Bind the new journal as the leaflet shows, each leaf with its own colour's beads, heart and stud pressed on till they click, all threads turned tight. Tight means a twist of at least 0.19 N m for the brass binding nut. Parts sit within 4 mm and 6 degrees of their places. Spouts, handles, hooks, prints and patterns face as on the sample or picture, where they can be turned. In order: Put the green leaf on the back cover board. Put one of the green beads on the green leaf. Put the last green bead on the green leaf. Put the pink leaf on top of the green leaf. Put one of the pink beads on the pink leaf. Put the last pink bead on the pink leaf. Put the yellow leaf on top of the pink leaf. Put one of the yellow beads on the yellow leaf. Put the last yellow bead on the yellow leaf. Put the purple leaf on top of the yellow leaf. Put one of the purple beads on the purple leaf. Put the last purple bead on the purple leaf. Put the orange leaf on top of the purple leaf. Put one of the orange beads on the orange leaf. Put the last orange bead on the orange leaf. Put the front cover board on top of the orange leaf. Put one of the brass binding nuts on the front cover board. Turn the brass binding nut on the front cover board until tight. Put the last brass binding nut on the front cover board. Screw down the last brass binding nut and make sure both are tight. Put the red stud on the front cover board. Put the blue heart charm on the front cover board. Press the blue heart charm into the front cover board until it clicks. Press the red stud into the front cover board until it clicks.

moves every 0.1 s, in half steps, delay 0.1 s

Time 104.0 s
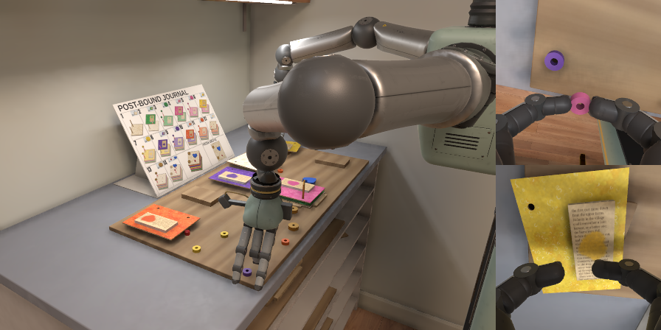C522 R532611606500600500467500406023t500479629i523603629m500519631r477602630e598515577 L507618414500600501537499593014t500518629i523409638m500487631r477407637e519523346

hold
hold
R503498497
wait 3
Rt500498502i500498501m500502502r500499500
Rt500487511i500492506m500513511r500492506
Rt500470518i500483512m500533517r500483512
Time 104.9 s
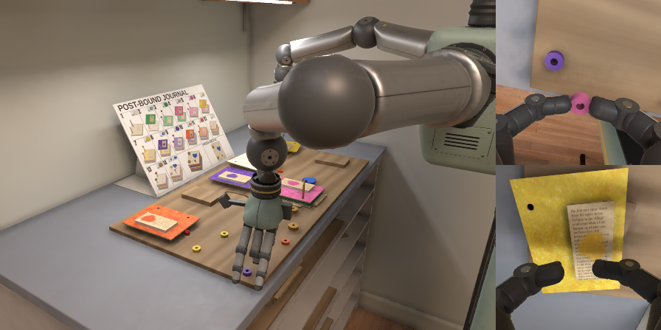C522 R532611606500600500467500406036t500473635i523598633m500527638r477598633e598514577 L507618414500600501537499593014t500518629i523409638m500487631r477407637e519523346

Rt500457515i500477514m500542514r500477514
Rt500458507i500479512m500537506r500479512
Rt500472500m500521500
Rt500485497m500513498
hold
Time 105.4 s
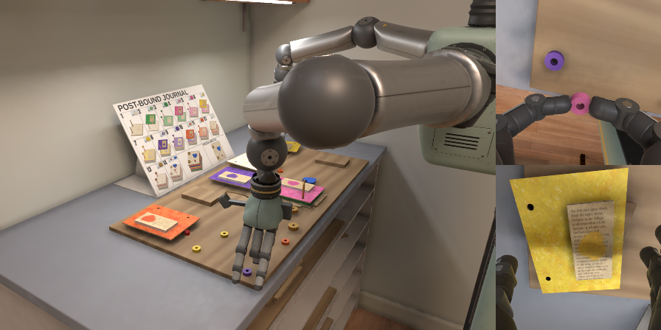C522 R532611606500600500467500406126t500427646i523575646m500571647r477575647e598514577 L507618414500600501537499593014t500518629i523409638m500487631r477407637e519523346

Rr500499500
R501508501t500501499i500496500m500498499r500496500 L508496511500502500500
R500524503497498500500t500502500i500498500m500499500r500498500 L517492534500508500500
R500538503t500503501i500498500m500499500r500499500 L527486558500516500500
R500542503500500500500t500501500i500499500m500499500r500499500e487542499 L535482581500522500500i500500501m500504498
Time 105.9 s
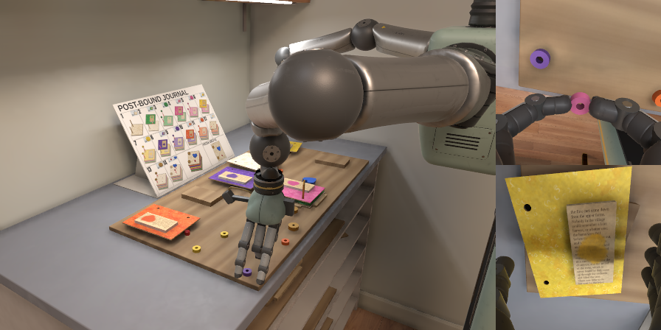C522 R532616606500600499468499405126t500428645i523572647m500572647r477572647e596518576 L510617421500600501542499591014t500518629i523409638m500487631r477407637e514520353

R501536501t500502500e492536500 L544478595500526500500
R506528500t500499500m500499500r500500499 L545476599500526500500
R504514499t500501500r500500499 L548476599501526499500
R503504497t500499500 L546478601501526499500e468468624
Rt500500499i500499500 L544478598500526500500
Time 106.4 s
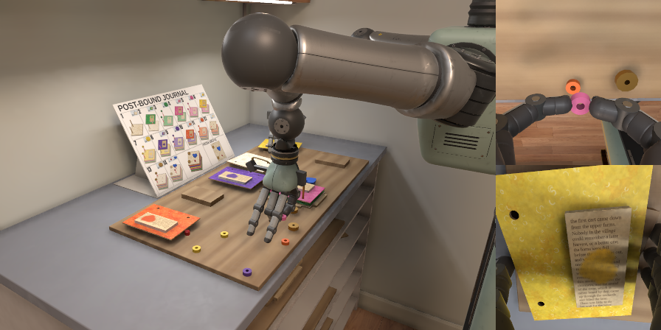C522 R532622606500600499468499405124t500429646i523571647m500570647r477570646e596523577 L521611448501600501563499577014t500519629i523409638m500487630r477407637e501511384

L544476598500526500500
L545478596500526500500
L546478598501528499500
L544478595501526499500e517478605
L542480591500524500500
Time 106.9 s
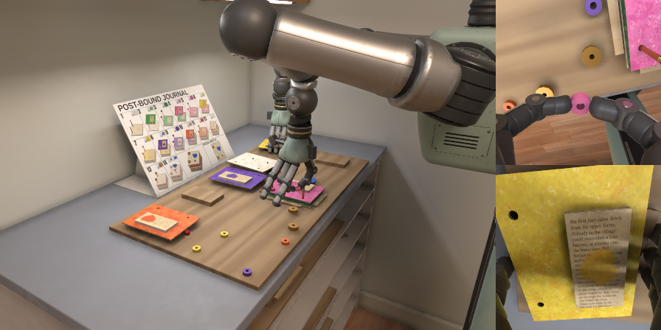C522 R532623607500600499468499405124t500428645i523571647m500570647r477570646e596523577 L532605475501600500581499559014t500519629i523409638m500487630r477407637e501505416

L535482575500522500500
L528486557501516499500
L515490533503508500500
Ri500498500
hold
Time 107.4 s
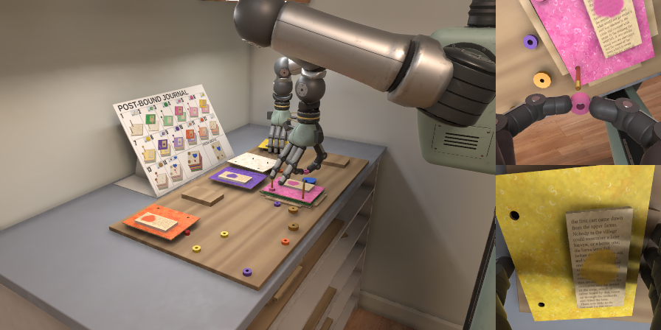C522 R532623607500600499468499405125t500428645i523571646m500570647r477570646e596523577 L538602489501600500587499548014t500519629i523409638m500487630r477407637e505503430

hold
hold
L501500499
Ri500499501
L500500497
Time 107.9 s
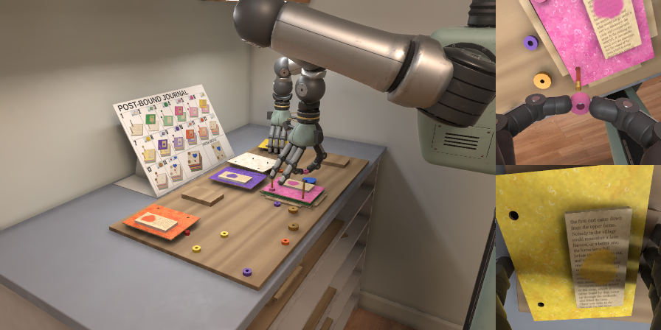C522 R532623607500600499468499405124t500428645i523571646m500570647r477570646e596523577 L538603489501600500587499549014t500519629i523409638m500487630r477407637e505503430

L499500496
Ri500498501
hold
hold
L503506497500502500500
L501514496
